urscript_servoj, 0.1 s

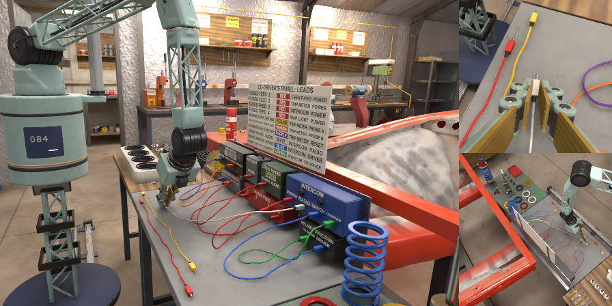R joints -37 70 106 -154 -41 3, 381 392 31, -61 -10 -79, -16 99 0, 11. Torso joints 318. Camera 1513 123 483, -88 42 -23, 42 91 1
servoj([-0.6524, 1.2241, 1.8553, -2.6855, -0.7186, 0.0483])
rq_move(239)
set_torso([0.318])

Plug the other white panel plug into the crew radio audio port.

servoj([-0.6425, 1.2048, 1.8663, -2.6664, -0.7255, 0.0560])
rq_move(255)
